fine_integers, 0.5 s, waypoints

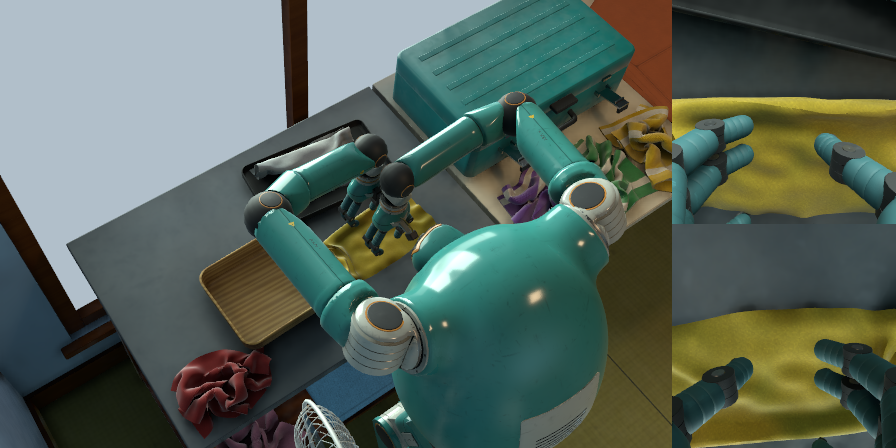R 339 -17 838, -1 2 -100, -9 100 2, 43, tips 0 -31 146, 12 29 147, -12 29 146. L 431 -11 839, 1 1 -100, 10 -99 -1, 43, tips 0 30 146, 12 -29 147, -12 -29 147. Base. Camera -393 620 2466, 43 -29 -85, -53 -85 2
33900,-1736,83809,1436,-31316,-287,4301,0,-3083,14563,1152,2926,14670,-1152,2931,14641,43104,-1101,83916,-31236,-1550,-100,4279,0,3046,14574,1152,-2948,14662,-1151,-2939,14674,0,0,0

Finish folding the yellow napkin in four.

34429,-2225,80019,1436,-31369,-407,4316,0,-3094,14560,1152,2939,14664,-1152,2924,14633,43505,-1514,80018,-31187,-1310,-219,4291,0,3036,14571,1151,-2961,14656,-1152,-2951,14667,-7,-3,0
